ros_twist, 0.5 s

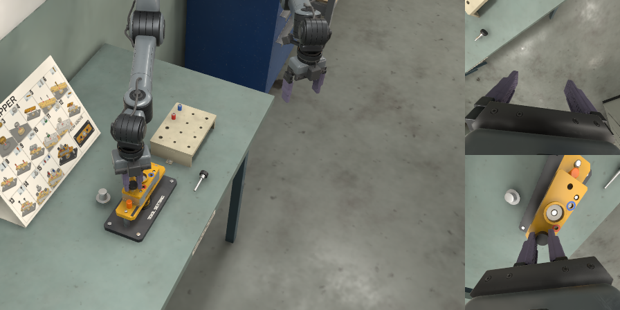R 500 -498 146, 0 0 -100, 19 98 0, 24. L 490 29 293, 0 0 -100, 0 100 0, 94. Base. Camera 1587 -898 1461, -58 38 -72, 47 88 8

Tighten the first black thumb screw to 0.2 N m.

right_twist: {linear: {x: 0.000, y: -0.001, z: 0.000}, angular: {x: 0.01, y: 0.01, z: -1.92}}
right_gripper: {position: 0.000}
left_twist: {linear: {x: 0.000, y: 0.000, z: 0.000}, angular: {x: 0.00, y: 0.00, z: 0.00}}
left_gripper: {position: 0.094}
cmd_vel: {linear: {x: 0.000, y: 0.000}, angular: {z: 0.000}}
